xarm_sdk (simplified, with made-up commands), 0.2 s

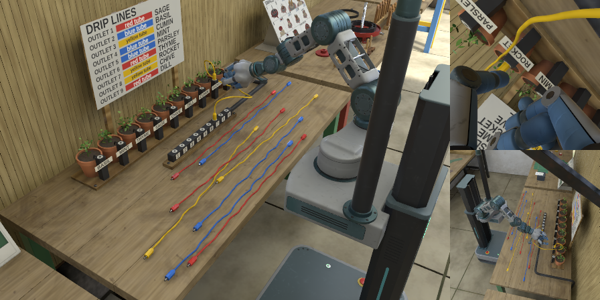R 668 -268 136, 88 2 -47, -2 100 -1, 24, tips 0 -42 158, -17 0 123, 0 1 149, 22 0 94. Base. Camera -228 1054 916, 46 -68 -58, -83 -55 -1
arm.set_servo_cartesian([668.1, -268.0, 136.3, -178.6, 61.8, -177.3])
arm.set_gripper_position(128)
arm.move_thumb(0.0, -41.8, 158.1)
arm.move_index(-17.5, 0.0, 123.0)
arm.move_middle(0.0, 1.2, 148.6)
arm.move_ring(22.5, 0.0, 94.3)
base.move(0.0, 0.0, 0.0)

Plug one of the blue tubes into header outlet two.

arm.set_servo_cartesian([630.5, -243.2, 159.1, -178.5, 61.7, -177.4])
arm.set_gripper_position(125)
arm.move_thumb(0.0, -41.1, 157.1)
arm.move_index(-23.8, 0.0, 113.6)
arm.move_middle(0.0, 1.2, 149.0)
arm.move_ring(23.6, 0.0, 98.4)
